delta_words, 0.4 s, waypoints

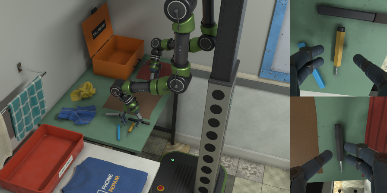R 67 1348 1941, 0 100 0, 32 0 95, 20, tips 0 -19 145, 12 18 146, -12 18 146. L -66 1358 1545, -2 100 0, 95 2 -30, 49, tips 0 34 146, 12 -32 147, -12 -32 147. Base. Camera 1401, 1 60 80, 100 -1 0

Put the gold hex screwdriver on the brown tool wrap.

R right 2 down 1 away 1 cw 1 open 1t500500500i500501500m500501500 L up 2 tipaway 0 open 1t500500500i500500500m500500500 B500500500
